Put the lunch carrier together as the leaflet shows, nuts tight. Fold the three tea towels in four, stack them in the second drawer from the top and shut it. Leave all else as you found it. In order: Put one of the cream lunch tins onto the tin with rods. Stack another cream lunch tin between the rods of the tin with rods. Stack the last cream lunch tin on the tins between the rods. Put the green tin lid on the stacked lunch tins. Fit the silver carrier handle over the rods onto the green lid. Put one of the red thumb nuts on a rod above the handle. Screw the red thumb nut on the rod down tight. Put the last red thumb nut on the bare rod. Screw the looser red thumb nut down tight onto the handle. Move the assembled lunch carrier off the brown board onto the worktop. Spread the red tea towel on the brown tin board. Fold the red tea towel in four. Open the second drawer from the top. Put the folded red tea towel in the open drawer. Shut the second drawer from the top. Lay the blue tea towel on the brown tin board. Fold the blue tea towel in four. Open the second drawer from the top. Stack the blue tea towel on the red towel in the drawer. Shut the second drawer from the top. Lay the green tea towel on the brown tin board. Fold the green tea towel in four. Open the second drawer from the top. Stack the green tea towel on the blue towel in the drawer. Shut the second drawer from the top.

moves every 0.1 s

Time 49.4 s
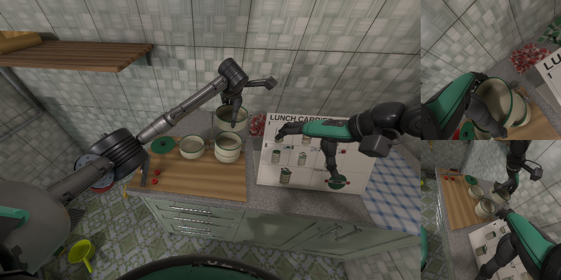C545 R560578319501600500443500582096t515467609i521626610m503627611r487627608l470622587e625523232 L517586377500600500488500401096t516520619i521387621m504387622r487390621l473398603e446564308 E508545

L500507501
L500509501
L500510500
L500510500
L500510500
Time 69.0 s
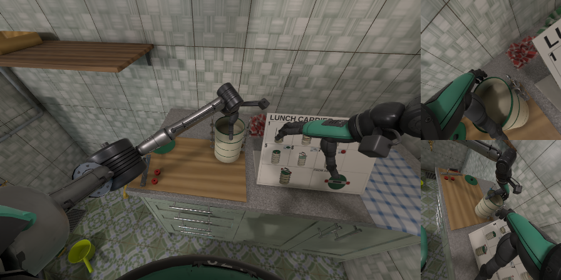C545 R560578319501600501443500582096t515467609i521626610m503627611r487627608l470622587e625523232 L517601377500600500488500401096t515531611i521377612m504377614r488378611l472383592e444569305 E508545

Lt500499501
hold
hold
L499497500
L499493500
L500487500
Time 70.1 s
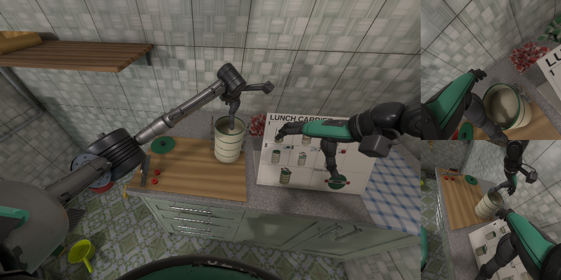C545 R560578319501600500443500582096t515467609i521626610m503627611r487627608l470622587e625523232 L516586377500600500488500401096t515530612i521376612m504376613r487376610l471381590e444563309 E508545

L483472502500499500500
L471482504
L463493505500499500500
L461500505
L460503505499499501500
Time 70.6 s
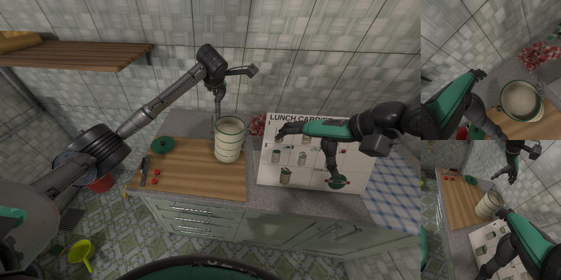C545 R560578319501600501443500582096t515467609i521626610m503627611r487627608l470622587e625523232 L502578379501600501489501401096t515530612i521376612m504376613r487376610l471381590e434562309 E508545

L461503505
L462503505500498500500
L462504505e472501491
L462506505500499500500e472500490
L462508506500499500500m500499500r500501501
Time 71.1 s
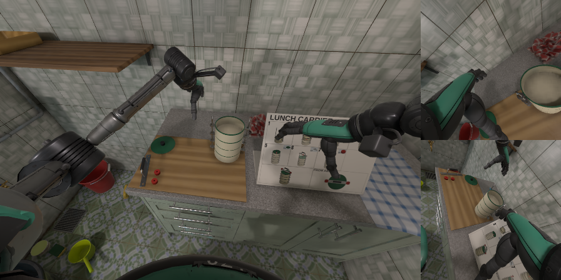C545 R560578319500600501443500582096t515467609i521626610m503627611r487627608l470622587e625523232 L481581382500600500491500400096t515530612i521376612m504376613r487376610l471381590e419564304 E508545

L463513505t500497502i500502501m500501500
L465516505500499500500t500498502i500502502m500502502l501502502
L467519505t500498501i500501500m500501500r500503503
L468522505t500494503i500503502m500502501r500505504l501503503
L470525505t500497501i500504503m500504503r500504503l500503503
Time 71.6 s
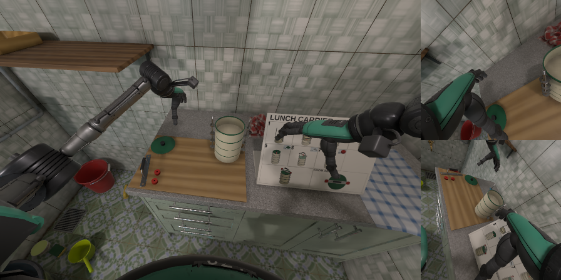C545 R560578319501600500443500582096t515467609i521626610m503627611r487627608l470622587e625523232 L462590385500600500493500400096t515527614i521378613m504377614r488379613l472383592e408566297 E508545

L472527504t500498501r500505504l500505504
L474529504t500499501i500504503m500503503r500504503
L475530504t500498502i500505503m500504503r500505503l500505504
L476530504t500497502i500505503m500504503r500505503
L476529504t500495503i500504503m500505503r500505503l500504503
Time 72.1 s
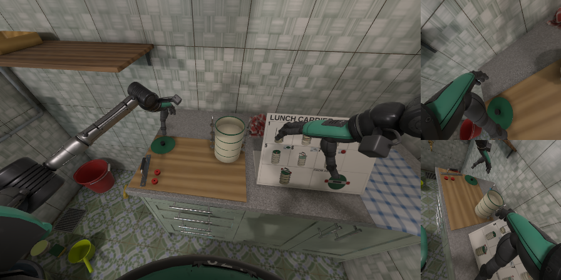C545 R560578319501600501443500582096t515467609i521626610m503627611r487627608l470622587e625523232 L448605387500600500492500400096t515523617i521385618m504383619r488386617l472389598e402569290 E508545

L478526503t500497501i500503502m500505503
L481521503t500497502i500504503m500505503r500503502
L487515502t500498502i500504503m500504503l500501501
L492509501t500498502i500503502m500503502
Lt500497501i500503501m500501500
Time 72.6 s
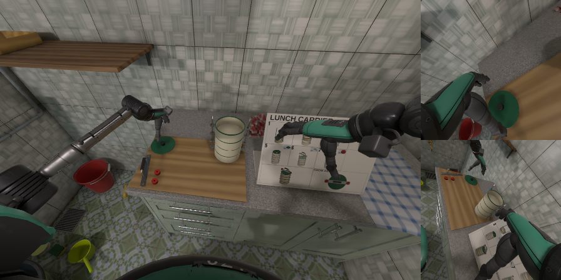C545 R560578319501600501443500582096t515467609i521626610m503627611r487627608l470622587e625523232 L439616388500600500492500400096t515519620i521390622m504390623r488390620l472392600e400571287 E508545

Lt500497501i500501500m500501500
Li500496498
Ll500499499
L500500500
Ll500500499
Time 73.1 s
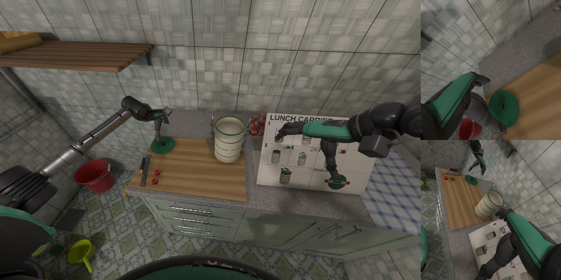C545 R560578319501600501443500582096t515467609i521626610m503627611r487627608l470622587e625523232 L439616388500600500492500400096t515516621i521393624m504391623r488390620l473395601e399571287 E508545

hold
L501500500l499499499
Ll500499499
Ll499497498
Ll500499499
hold
Li501496498
Lt500499501i501497499m500500501r500509501l500499500
Lt500498501i502499500m501501501r500539497l501518505
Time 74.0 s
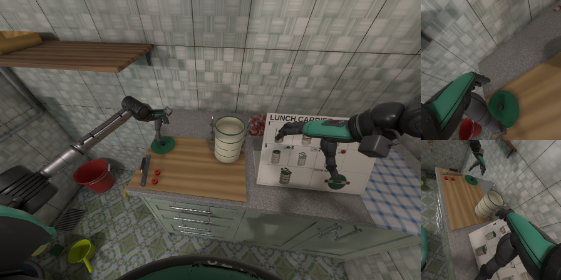C545 R560578319501600501443500582096t515467609i521626610m503627611r487627608l470622587e625523232 L439616388500600500492500400096t515516621i521393624m504391623r488392621l473398604e400571287 E508545

Lt500497501i502501500m502502501r501565472l504551494
Lt500497501i502502501m502503501r502556452l506561470
Lr502530451l504541453
Ll502514462
Lr501501489
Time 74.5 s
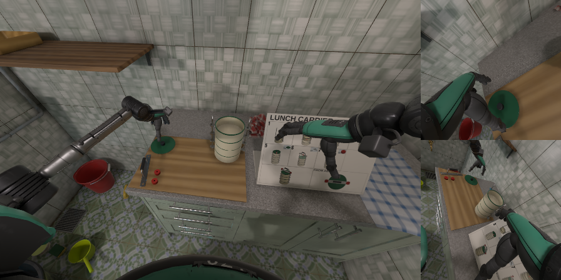C545 R560578319501600501443500582096t515467609i521626610m503627611r487627608l470622587e625523232 L439616388500600500492500400096t515513623i523394624m506393625r490459573l479462570e400571287 E508545

Lr500501497
Lr500500498l500500498
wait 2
L499501501t500498501i500502501m500502501
L498503501t500494502i500503501m500504501
L498507500i500504501m500506500
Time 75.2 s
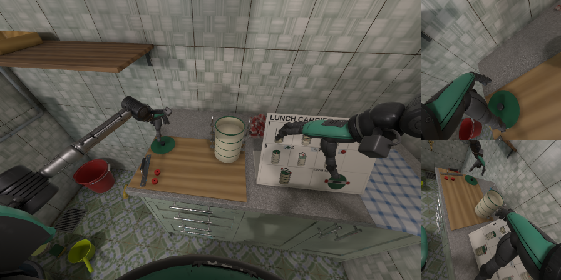C545 R560578319501600501443500582096t515467609i521626610m503627611r487627608l470622587e625523232 L438616388500600500492500400096t515512623i524395625m506395625r490460566l478461560e400571287 E508545

L496511500t500493501i500507501m500507500
L495514501i500508500m500510500
L495515502t500495500i500507500m500506500
L495516501t500491500i500509500m500509500
L494516501t500490500i500511500m500511500e500501500
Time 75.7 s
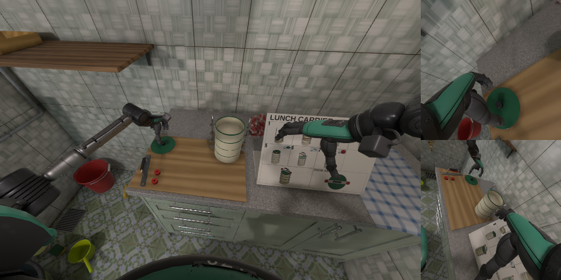C545 R560578319501600501443500582096t515467609i521626610m503627611r487627608l470622587e625523232 L436624389500600500492500400079t515501625i523407626m506407625r490460566l478461560e401573286 E508545

L494514501t500490500i500511500m500512500
L495511501t500491500i500510500m500510500
L497508501t500492500i500504500m500505500
L499505501t500498500i500503500m500503500
Lt500498500
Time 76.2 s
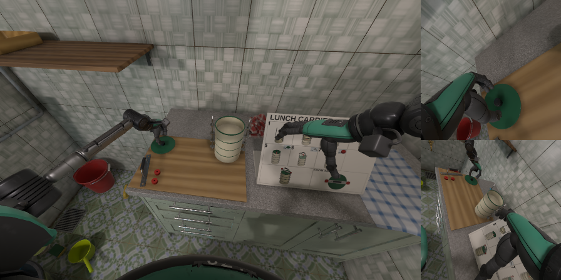C545 R560578319501600501443500582096t515467609i521626610m503627611r487627608l470622587e625523232 L434629389500600500492500400053t515488625i523419626m506420626r490460566l478461560e401573286 E508545

Lt500500499
Lt500492499i500504499m500504499r500500499l501499498
Lt500500499i500501500m500501500r500500501l501500500
L499500499t500499500r500500501
L499501500m500498500r500500501
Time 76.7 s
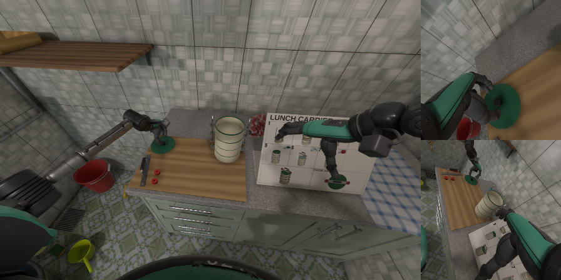C545 R560578319501600501443500582096t515467609i521626610m503627611r487627608l470622587e625523232 L434630389500600500492500400049t515486624i523421626m506422625r490460566l479461560e401573286 E508545

L500503500i500501500m500501500
L500506501t500499500m500501500
L500509501t500498500i500502500
L500511501t500495500i500502500m500502500r500500499l500500499
L500512500t500498500m500501500
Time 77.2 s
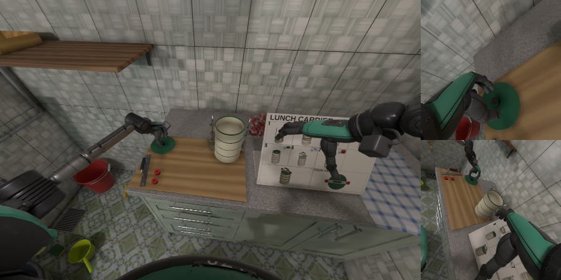C545 R560578319501600501443500582096t515467609i521626610m503627611r487627608l470622587e625523232 L434634390500600500492500400044t515483624i523423625m506423625r490460566l479461560e402574286 E508545

L500512500t500497500i500502500m500502500
L499510500t500501500i501500500m500499500
L500507500m500499500r500500501
L500504500i500499500m500499500
hold
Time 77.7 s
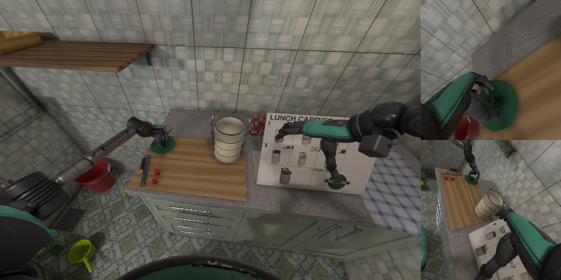C545 R560578319501600501443500582096t515467609i521626610m503627611r487627608l470622587e625523232 L433638390500600500492500400045t515483624i524424626m506423625r490460566l479461559e404576286 E508545

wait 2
Lt500495500i500505500m500505500
hold
Li500505500m500505500
Lt500496500i500505500m500505500
Lt500497500i500505500m500505500
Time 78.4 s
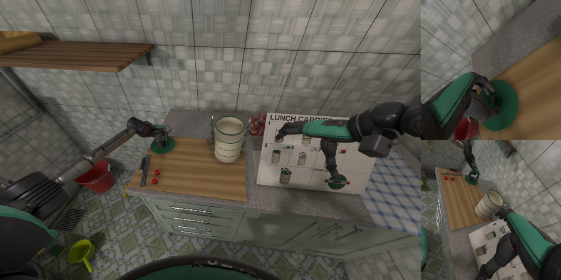C545 R560578319501600501443500582096t515467609i521626610m503627611r487627608l470622587e625523232 L433638390500600500492500400034t515478624i524429626m506429625r490460566l479461559e404576286 E508545

Lt500497500i500506500m500505500
Lt500496500i500506500m500505500
Li500506500m500505500
Lt500496500i500506500m500505500
Lt500496500i500506500m500505500
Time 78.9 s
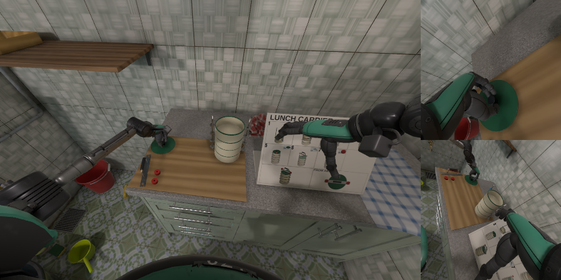C545 R560578319501600501443500582096t515467609i521626610m503627611r487627608l470622587e625523232 L433638390500600500492500400021t516473624i524438626m506436626r490460566l479461559e404576286 E508545

Lt499496500i500506500m500500499
Lt499500500i500506500m500499500
Li500506500
Lt500495499i500503499m500503499r500500499
Lt502486496i499505497m500507497r500500497l500499498
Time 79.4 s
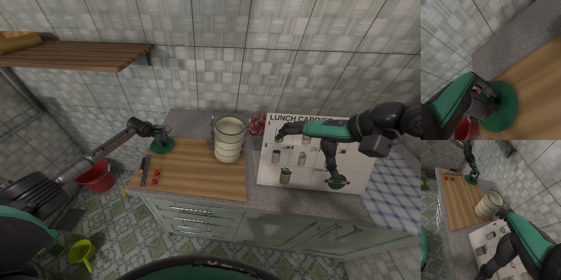C545 R560578319501600501443500582096t515467609i521626610m503627611r487627608l470622587e625523232 L433638390500600500492500400017t515473625i524445626m506436626r490460566l479461559e404576286 E508545

Lt501486496l501500497
Lt501486496i498504498m500507497r500500497
Li499505498m499508497r500500497l501500498
Lt500487496i499505498m499509497r500500497l500500498
Lt500486496r500500497l500500498
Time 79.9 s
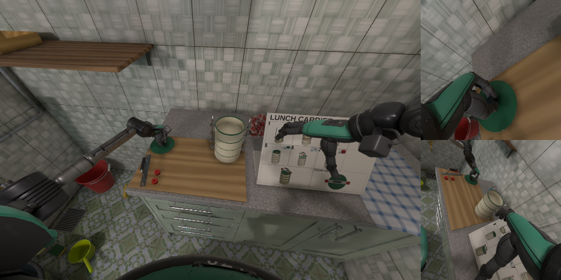C545 R560578319501600501443500582096t515467609i521626610m503627611r487627608l470622587e625523232 L433638390500600500492500400011t516468624i523448624m506437625r491460562l479461556e404576286 E508545

Lm500510497r500500497l500500498
Lt500485496m500510496l500499498
Lm500511496r500499497l500499498
Lt500484495i499504499m500512495l500499498
Li499505499
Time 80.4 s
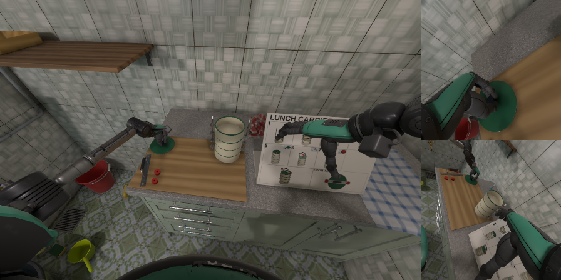C545 R560578319501600501443500582096t515467609i521626610m503627611r487627608l470622587e625523232 L433638390500600500492500400010t516468624i523448624m506437625r491459558l479460552e404576286 E508545

L500499500t500483495m500513495r499499499l500499499
L500497500t500483494
L500494500t500482494r499499499l500499499
L500490500m499514494r500499499
L500486500r500498499
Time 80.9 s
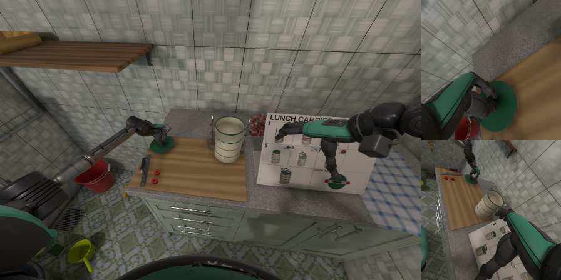C545 R560578319501600500443500582096t515467609i521626610m503627611r487627608l470622587e625523232 L433636390500600500492500400009t515467624i524450624m506437626r490458556l478459551e403575286 E508545

L500483499t500481493m499515493
L503478499t500480493i498505498m500516493
L508469498
L512463498
L513461497
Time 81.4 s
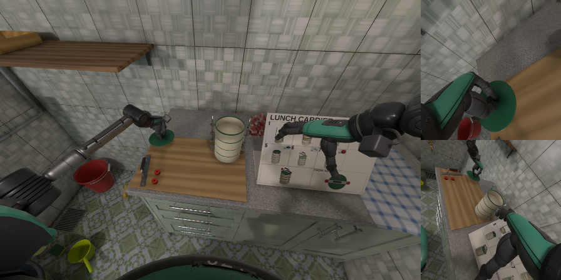C545 R560578319501600500443500582096t515467609i521626610m503627611r487627608l470622587e625523232 L437623389500600501492501400009t514467624i523451624m507436626r490457556l478458551e401572287 E508545

L513461497t502480493i499503499m498517492
L513461497
L513461497e499488509
L513461498
L513461498
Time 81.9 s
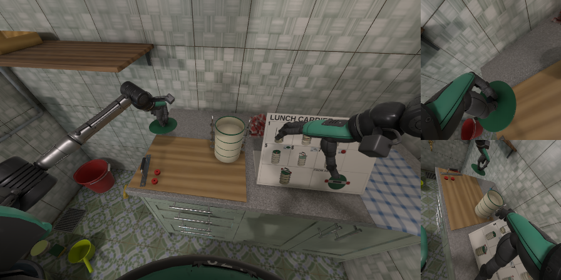C545 R560578319501600500443500582096t515467609i521626610m503627611r487627608l470622587e625523232 L444602388500600501493501400009t515467624i523450624m505437626r490457556l478458551e400567290 E508545

L513461497
L515462497
L518463497
L523466496
L527470495
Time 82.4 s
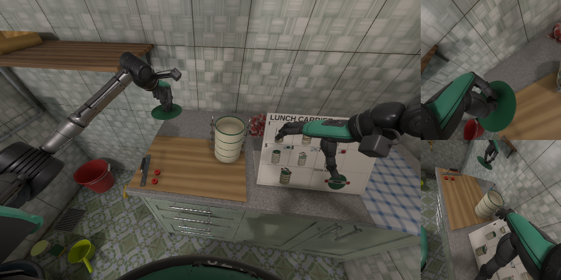C545 R560578319501600500443500582096t515467609i521626610m503627611r487627608l470622587e625523232 L451584387500600500493500400009t515467624i523450624m505437626r490457556l478458551e404562297 E508545

L532476494
L536482494500501500500
L538489493t500481494i500503499m500518492
L539494493500501500500
L540497493
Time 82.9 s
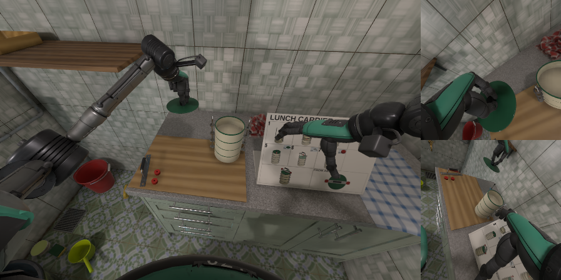C545 R560578319501600500443500582096t515467609i521626610m503627611r487627608l470622587e625523232 L472574383500600500492500400008t515467624i523450624m505437626r490457556l478458551e415561304 E508545

L540498494500501500500
L541500493e524497510
L540500493500501500500t500481493i499501499m501518491
L540500493
L540499493500501500500
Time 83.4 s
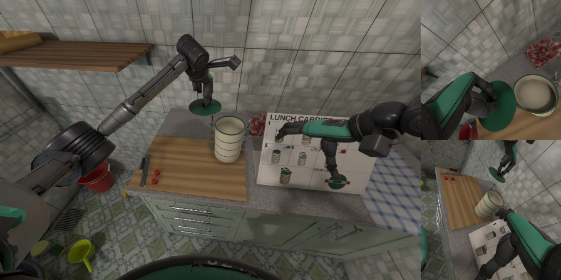C545 R560578319501600500443500582096t515467609i521626610m503627611r487627608l470622587e625523232 L494574380500600500490500400008t515467624i523450624m506436626r490457556l478458551e429560309 E508545

L541500493
L540499494500501500500
L537501494
L530504494501501499500
L522509496t499481493i500501500m499517491
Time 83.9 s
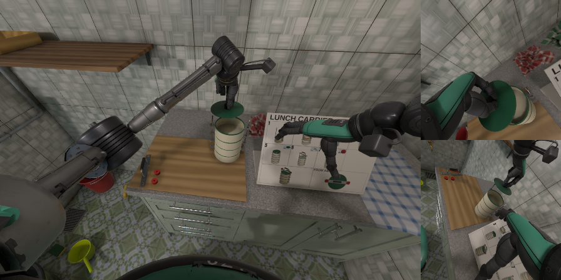C545 R559578319501600501443500582096t515467609i521626610m503627611r487627608l470622587e625523232 L514575377500600500488500401008t515467624i523450624m506436626r490457556l478458551e443558311 E508545

L513514498
L507517499
L502519499i500501500m499519491
L500519499
L500516499
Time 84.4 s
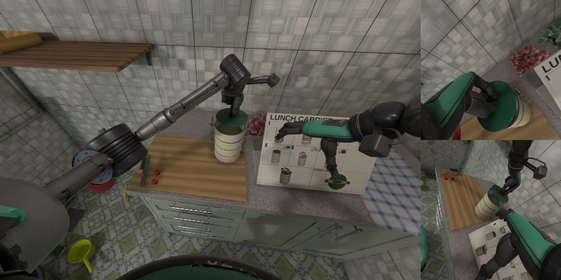C545 R560578319501600500443500582096t515467609i521626610m503627611r487627608l470622587e625523232 L518584376500600500488500401008t514466624i523450625m504436626r490457556l478458551e445562309 E508545

L500512500e497502499
L499508500
L499504500
Li500500499m501520490
hold
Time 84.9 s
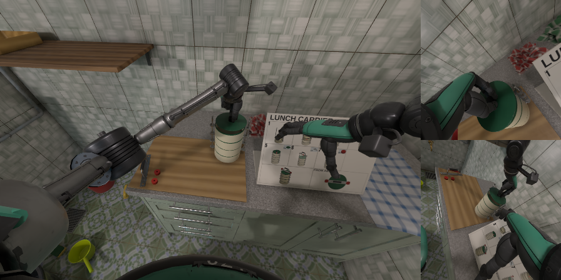C545 R560578319501600500443500582096t515467609i521626610m503627611r487627608l470622587e625523232 L518588376500600501488501401008t514466624i523450624m504436626r490457556l478458551e444564309 E508545

hold
Lm500519491
hold
L500498499
hold
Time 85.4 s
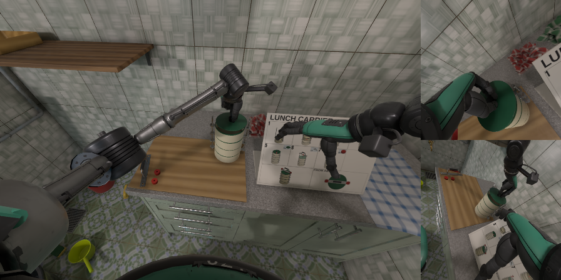C545 R560578319501600500443500582096t515467609i521626610m503627611r487627608l470622587e625523232 L518588376500600501488501401008t514466624i523450624m505436626r490457556l478458551e444564309 E508545

Lt499482493m501520490
hold
Lm500519491
hold
L500500500t501480493i500499501m496518491
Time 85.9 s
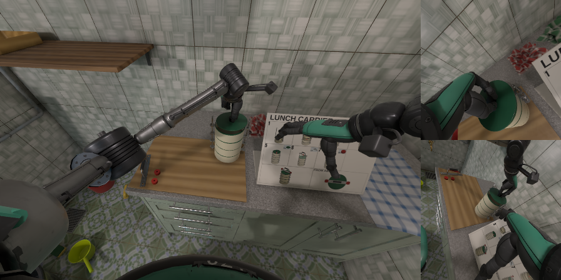C545 R560578319501600500443500582096t515467609i521626610m503627611r487627608l470622587e625523232 L518588376500600501488501401009t513467624i523451623m508436626r490457556l478458551e444563309 E508545

L499501500500500501500
L499502501m497519490
L499503501501500501500
L499504501502500502500
L498505501t501481493i498507496m501517492
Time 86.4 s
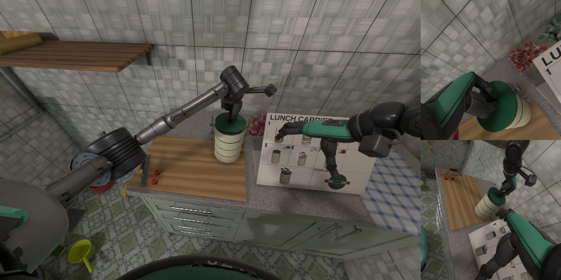C545 R560578319501600500443500582096t515467609i521626610m503627611r487627608l470622587e625523232 L518590377498600502488502401009t514467624i523449624m503437625r490457556l478458551e444564308 E508545

L499505501501500501500
L499505500t500481493i499505498m502518492
L500505499t499481493i500501500m501519491
L500504500
L500503500m499518492
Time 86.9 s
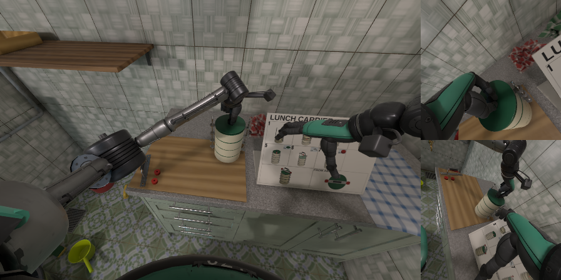C545 R560578319501600500443500582096t515467609i521626610m503627611r487627608l470622587e625523232 L517593377497600503488502401007t514467624i523453623m506436626r490457556l478458551e444565308 E508545

L500503500
hold
L499501500t500481493m499519490
hold
hold
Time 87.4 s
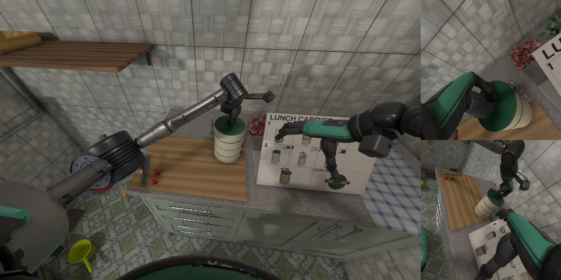C545 R560578319501600500443500582096t515467609i521626610m503627611r487627608l470622587e625523232 L517594377497600503488502401007t514467624i523453623m505436625r490457556l478458551e444565308 E508545

Lm500518491
hold
Lt500485495i499500500m500514494
Lt500495499i499500500m499505498
Lt500501500i500499500m499500500
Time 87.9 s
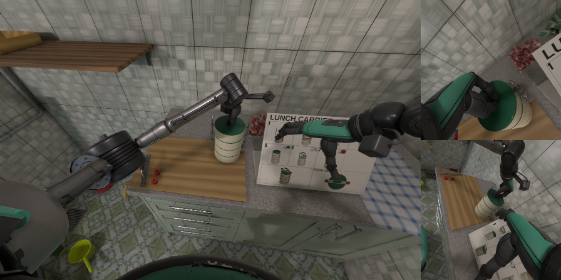C545 R560578319501600501443500582096t515467609i521626610m503627611r487627608l470622587e625523232 L517594377497600503488502401008t514467624i522453623m506435626r490457556l478458551e444565308 E508545

Lt500502500i501499500m499499500
Lt500502500i501497500m500499500
Lt500502499i501497500m500498499
Lt500505500i501491501m500495500r500501501l500501501
Lt501510500i501482502m500490499r500501502
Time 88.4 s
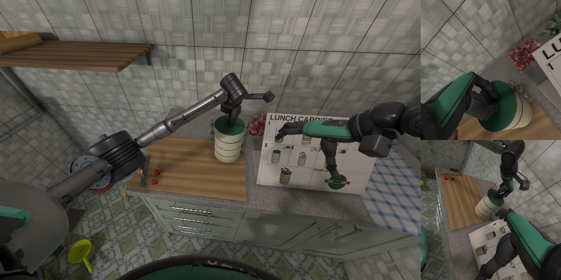C545 R560578319501600501443500582096t515467609i521626610m503627611r487627608l470622587e625523232 L517594377497600503488502401018t514472624i524447623m505431626r490458556l478459551e444565308 E508545

Lt501515501i501477502m501486500r500502506l500501504
Li500478502r500501504l500501504
Lm501495500r500501507l501501506
Lm500501500
Lm500501500r500501504l500500503
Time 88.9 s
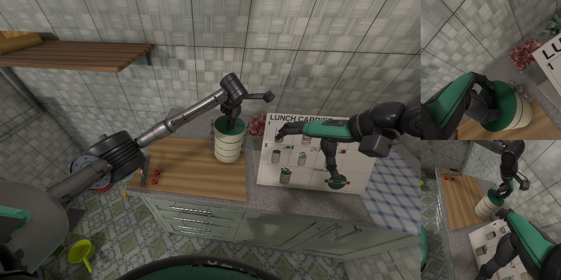C545 R560578319501600501443500582096t515467609i521626610m503627611r487627608l470622587e625523232 L517594377497600503488502401049t515485625i524422626m506420625r490459565l479461558e444565308 E508545

Li500499500m500501500r500500502l500500502
hold
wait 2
L500497499
L500493499
L500487500
